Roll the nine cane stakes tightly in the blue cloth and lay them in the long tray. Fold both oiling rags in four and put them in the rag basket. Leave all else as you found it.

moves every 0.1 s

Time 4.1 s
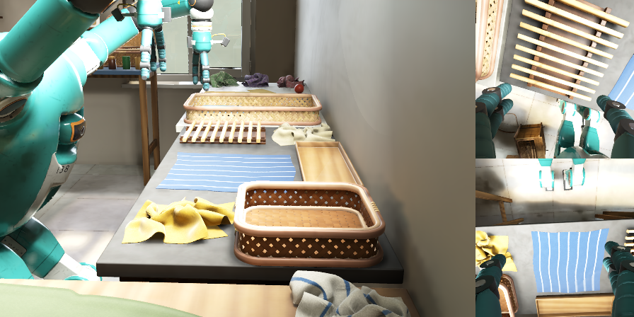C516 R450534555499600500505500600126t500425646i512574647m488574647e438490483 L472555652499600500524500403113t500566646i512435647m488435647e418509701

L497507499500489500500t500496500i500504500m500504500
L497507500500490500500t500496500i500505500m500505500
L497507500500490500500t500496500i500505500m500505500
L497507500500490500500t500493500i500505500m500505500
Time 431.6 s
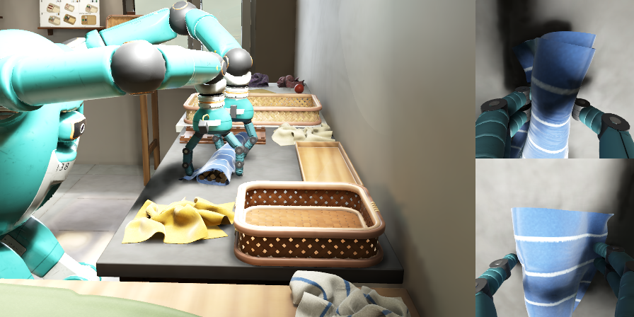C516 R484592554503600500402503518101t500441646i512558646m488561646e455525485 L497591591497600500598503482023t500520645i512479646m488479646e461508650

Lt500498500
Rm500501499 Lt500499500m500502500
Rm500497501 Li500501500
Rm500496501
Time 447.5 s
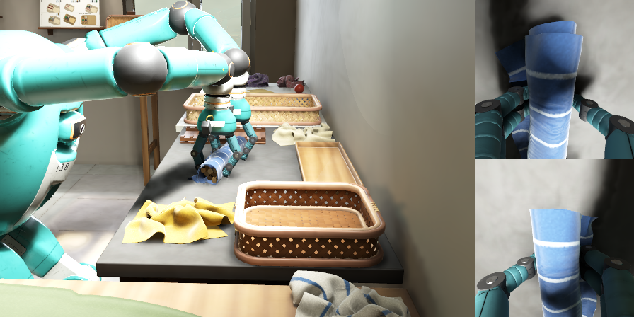C516 R485592554498600501403498525029t500477646i512523646m488523646e456526486 L495592590498600500597502475041t500530645i512472646m488471646e461508650

Lt500502501i500499501m500499501
Lm500496501
Lt500507502i500495501m500495501
Lt500506502m500496501
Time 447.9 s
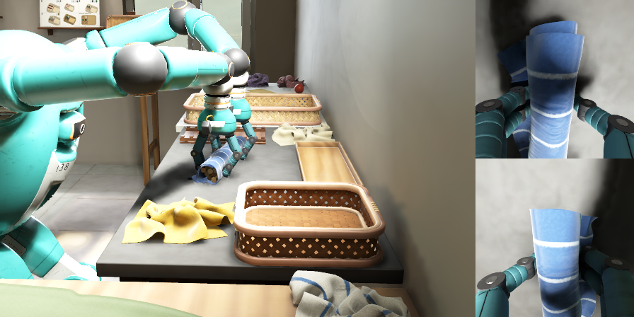C516 R485592554498600501403498525029t500477646i512523646m488523646e456526486 L495592590498600500597502475038t500528645i512473646m488472646e461508650

Li500496501m500497501
Lt500505501m500499500
Li500500501
Li500501500
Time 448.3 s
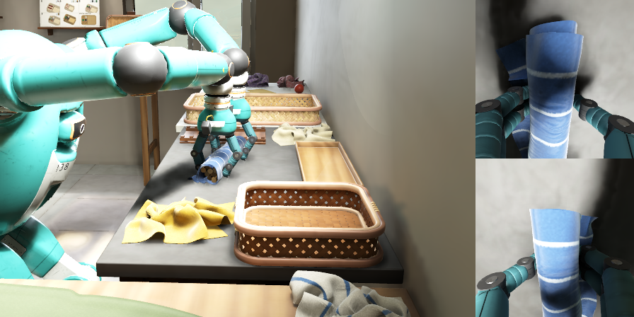C516 R485592554498600501403498525029t500477646i512523646m488523646e456526486 L495591590498600500597502475042t500530646i512470647m488471647e461508650

Rt500501499i500498500m500499500 Lt500498501i500504500m500504500
Rt500505498i500495499m500496499 Lt500495500i500506500m500505500
Rt500509497i500492498m500493498 Lt500495500m500505500
Rt500511497i500490498m500491498 Lt500494500i500506500m500505500
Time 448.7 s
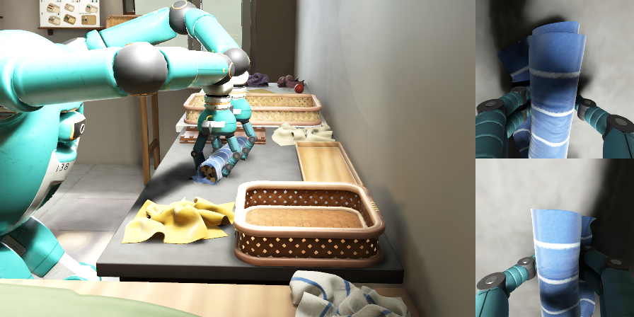C516 R485593554497600501403497525025t500479645i512521646m488521646e456526486 L495591590498600500597502475036t500528646i512475647m488475647e461508650

Rt500510497i500491498 Lt500494500i500506500m500505500
Rt500510497m500492498 Lt500494500i500506500m500505500
Ri500492498 Lt500493499i500506499m500505500
Lt500492499i500506499m500505500
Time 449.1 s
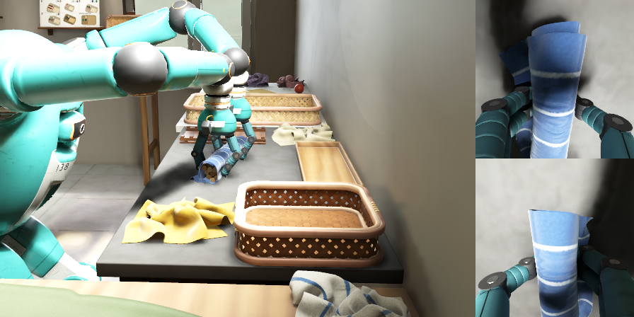C516 R485592554497600501403497525023t500480644i512520646m488520646e456526486 L495591590498600500597502475029t500525647i512479647m488479647e461508650

Rm500492498 Lt500497499i500506500m500505500
Ri500492498 Li500506500m500506500
Li500503500
Rt500510497 Li500501499m500506499
Lt500494498i500504499m500503499
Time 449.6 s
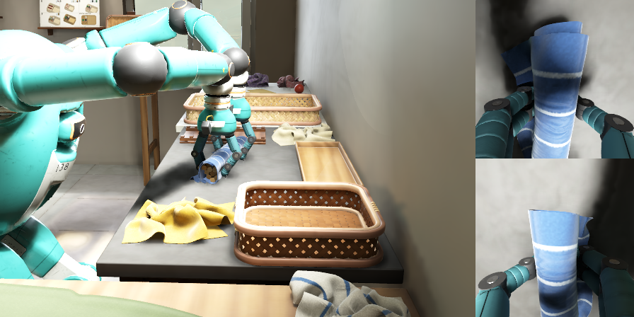C516 R485592554497600501403497525022t500480644i512519646m488520646e456526486 L495591590498600500597502475028t500526647i512481647m488481647e461508650

Lt500490497i500507498m500506498
Lt500485495i500511497m500510497
Lt500485495m500511497
Ri500492498
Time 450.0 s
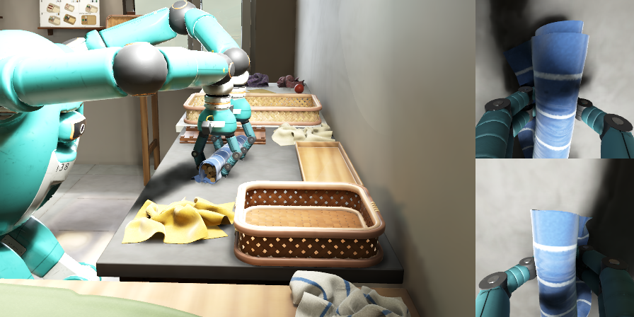C516 R485592554497600501403497525021t500481644i512519646m488519646e456526486 L495591590498600500597502475023t500523645i512483646m488483646e461508650

hold
hold
Ri500492498 Lm500509497
Rm500493498
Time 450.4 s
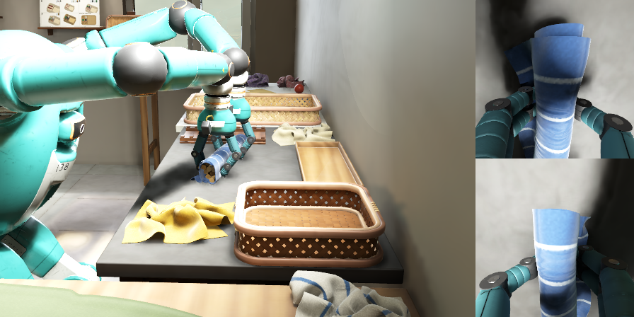C516 R485592554497600501403497525020t500481644i512519646m488519646e456526486 L495591590498600500597502475022t500522645i512483646m488483647e461508650

R501501500 L501502501
R501500500 L501501501i500509497e500497497
R501499500t500509497 L501500500
R500498499 L501499500
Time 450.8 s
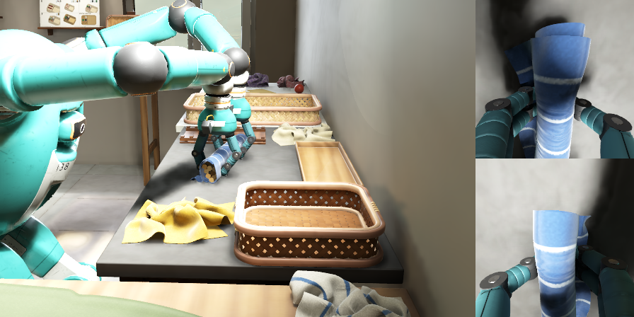C516 R485592554497600501403497525020t500482644i512519646m488519646e456525486 L495591590497600500597503475021t500521645i512483646m488483646e461507650

R500497500 L501498500
R501497500i500491497m500492498 L501497500
R501497500 L501497500
R501496500 L501496500
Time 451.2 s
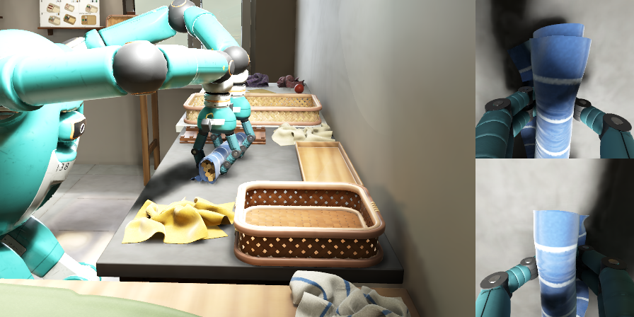C516 R485591554497600501403497525018t500483644i512518646m488518646e456525486 L495590590497600500597503475020t500520644i512483646m488483646e460507650

R501495500 L501495500i500509497
R500494500t500507498i500492498 L500495500m500509497
R500494500t500507498 L500494500t500492498
R500494500t500507498m500494498 L500494500i500509497
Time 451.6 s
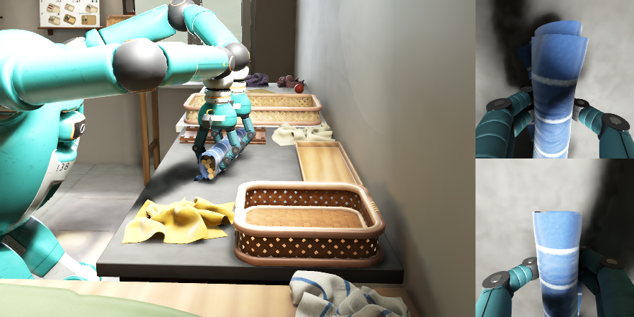C516 R485589554497600501403497525013t500485643i512516646m488516645e455524486 L495588590498600500597502475014t500517643i512486646m488485646e460506650

R499494500t500507498i500492498m500494498 L500494500t500493498
R499494500 L500494500t500492498
R500494500m500493498 L500494500m500508498
R500495500 L500495500
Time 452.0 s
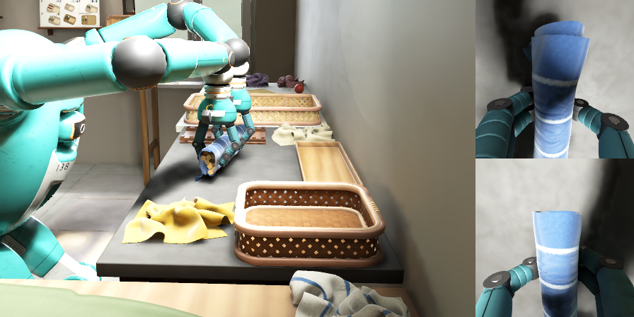C516 R485586554497600501403497525013t500485644i512516646m488515646e455523486 L495585590497600500597503475014t500517644i512486646m488486646e459505650

R500497500t500508497 L500497500i500508497
Lt500492497i500509497m500509497
hold
hold
hold
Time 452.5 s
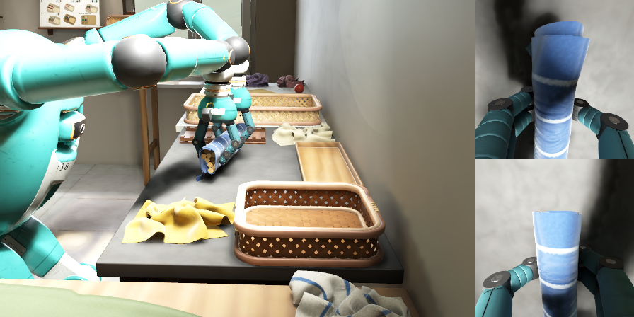C516 R485585554497600501403497525013t500485644i512516646m488515646e455522486 L495584590498600500597502475014t500517644i512486646m488486646e459504651

R500498500500499500500 L500499500
R501497500500499499500 L500497500
R502494500500499499500 L501494500500499499500
R503492500500498499500 L501492500500498498500
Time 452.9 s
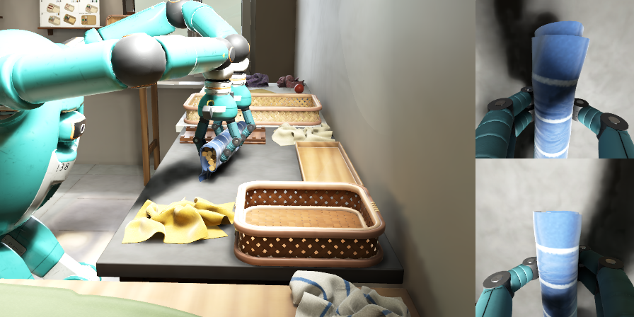C516 R486584554498600501403498523013t500485644i512516646m488515646e455522486 L496583591499600500597501476013t500517644i512486646m488486646e459504651

R505490499500498498500 L502491500500498498500
R508490499500497498500 L504490500500497498500
R511491500499497497500 L507490501500496497500
R513492500499497496500e500492505 L509492501500497497500
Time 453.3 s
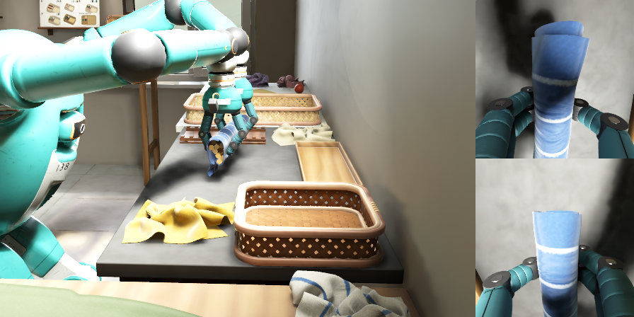C516 R490580554502600500402502519013t500485644i512516646m488515646e455520487 L498579591502600500598498481013t500517644i512486646m488486646e458501651

R515492500500496496500 L511493501499496496500
R517493499500495496500 L512494500499496495500
R518494500499495495500i500492497 L513494500500496495500
R518493500499496495500 L513494501500495496500
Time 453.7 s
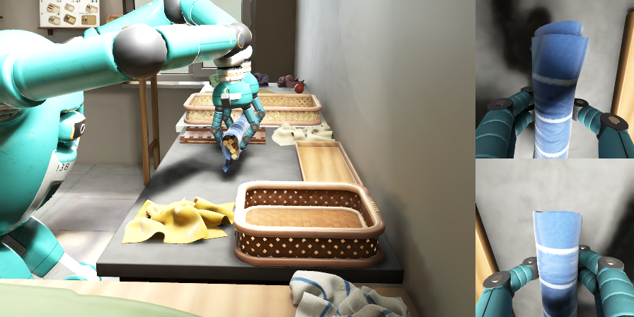C516 R498577553509600499401509512013t500485644i512516646m488515646e455518489 L503576591509600500599491487013t500517644i512486646m488486646e457500651

R518493500500496495500 L512493501499495495500
R518493499500496495500 L512493500499496495500
R516494499499496496500 L511494500500497496500
R513495500499496497500 L509495500500497497500
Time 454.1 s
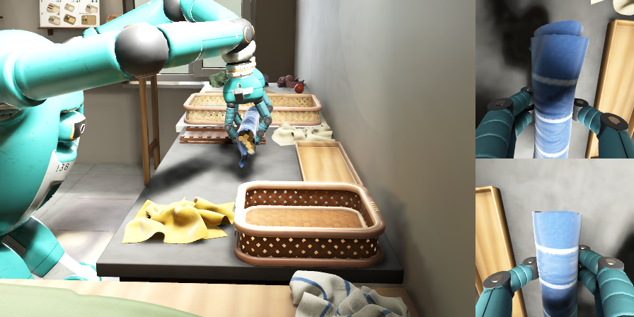C516 R505574553515599499401515507013t500485644i512515646m488515646e456518491 L508573591515599499599485492013t500517644i512486646m488486646e457500650

R509497500500497498500 L506497501500497498500
R506498500500499498500 L504498501500498498500
R503499500 L502499500
hold
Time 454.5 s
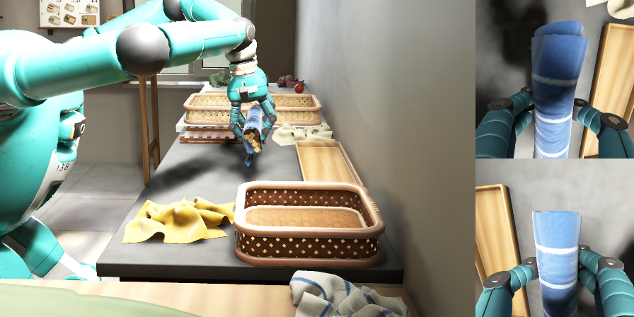C516 R508573553517598499402517505013t500485644i512515646m488515646e456518492 L510572591517598500598483495013t500517644i512486646m488486646e457499650

hold
hold
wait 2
B501500500
B503500500
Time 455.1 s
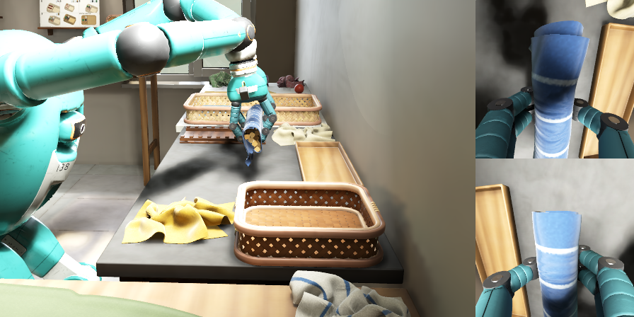C516 R508573553517598499402517505013t500485644i512515646m488515646e456518492 L510572591518598499598482495013t500517644i512486646m488486646e457499650

B505500500
B506500500
B507500500
B508500500
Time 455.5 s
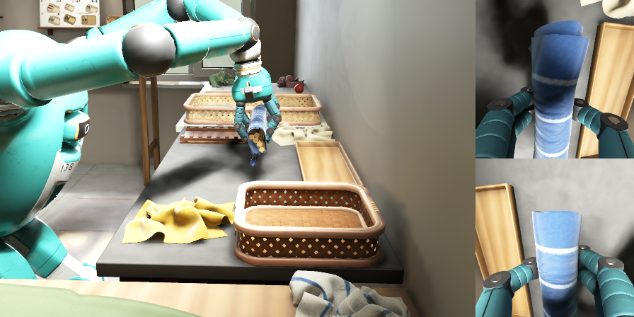C516 R511573553517598499402517505013t500485644i512515646m488515646e459518492 L513572591517598499598483495013t500517644i512486646m488486646e460499649

B509500500
B509500500
B510500500
B510500500
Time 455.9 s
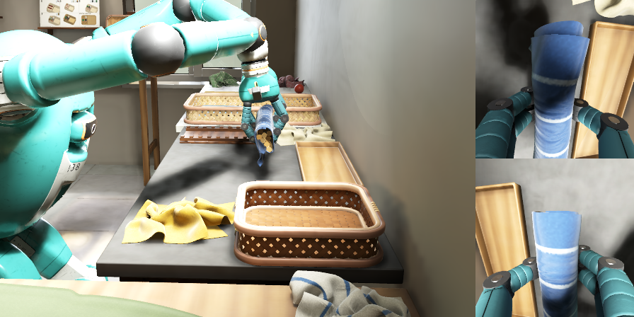C516 R515573553517598499402517505013t500485644i512515646m488515646e463518491 L517572590518598499598482495013t500517644i512486646m488486646e464499649

B510500500
B510500500
B509500500
B508500500
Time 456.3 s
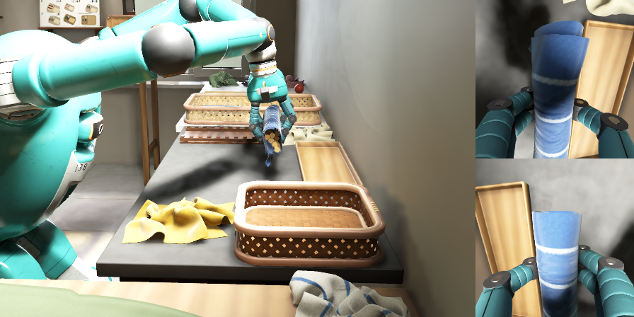C516 R520573553517598499402517505013t500486644i512515646m488515646e467518491 L522572590517598499598483495013t500517644i512486646m488486646e468499649

B507500500
B507500500
B505500500
B504500500
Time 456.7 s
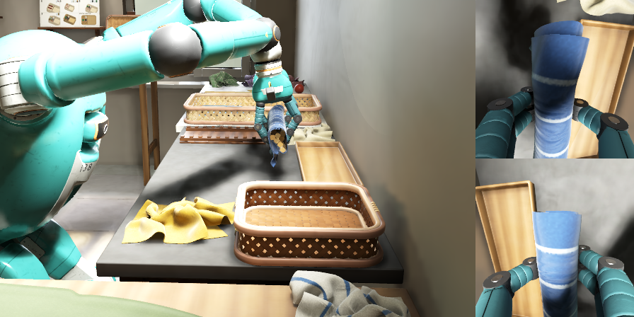C516 R522573552517598499402517505013t500486644i512515646m488515646e470518491 L524573590517598499598483495013t500517644i512486646m488486646e471499649

hold
hold
B502500500
B505500499
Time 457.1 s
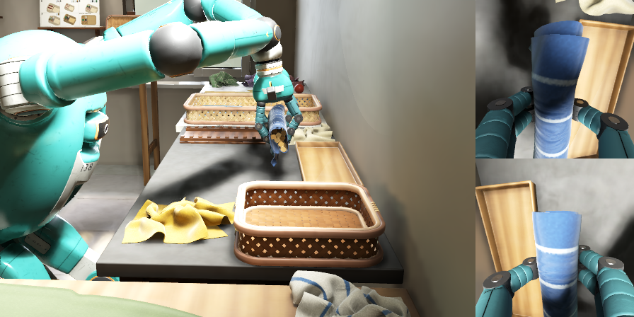C516 R523573552518598499402518505013t500486644i512515646m488515646e471518491 L525572590518598499598482495013t500517644i512486646m488486646e472499649

B507500499
B508500500
B509500500
B509500500
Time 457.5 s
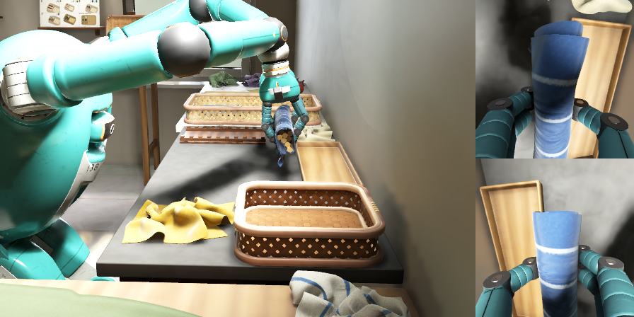C516 R526573552517598499402517505013t500486644i512515646m488515646e474518491 L529572590518598499598482495013t500517644i512486646m488486646e475499648

B507500500
B504500500
hold
hold
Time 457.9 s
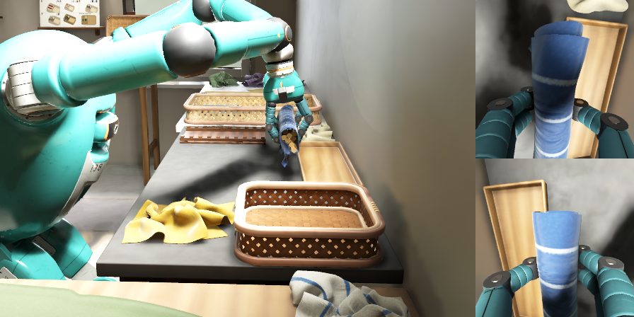C516 R528573552517598499402517505013t500486644i512515646m488515646e476518491 L530572589517598499598483495013t500517644i512486646m488486646e477499648

hold
hold
hold
R505500500500500499500 L505500500500500499500
R511500500500500498500 L511500500500500498500
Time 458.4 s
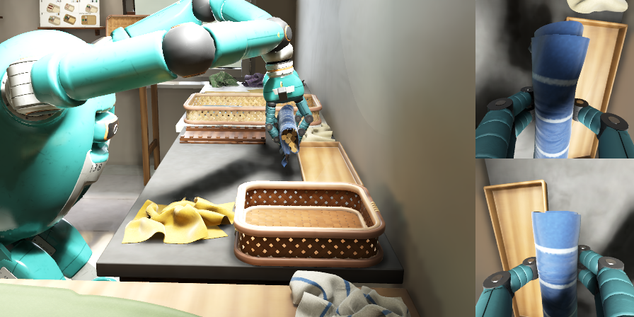C516 R529573552518598499402518505013t500486644i512515646m488515646e476518491 L531572589518598499598482495013t500517644i512486646m488486646e477499648

R519500499500500497500 L519501500500500497500
R525500499500500496500 L525501499500500496500
R529501499500500496500 L528501499500500496500
R529501499500500496500 L528501500499500496500
